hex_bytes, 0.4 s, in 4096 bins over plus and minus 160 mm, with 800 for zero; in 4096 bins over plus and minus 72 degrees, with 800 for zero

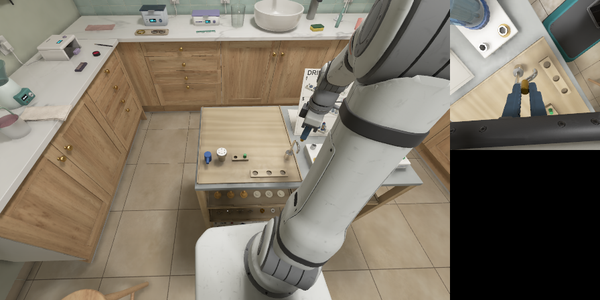R 285 507 456, -1 100 0, -50 -1 -87, 12. Base. Camera 702, 0 80 61, 100 0 0

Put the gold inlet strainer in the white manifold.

B336A9A8E7FC80365EEFE800800800
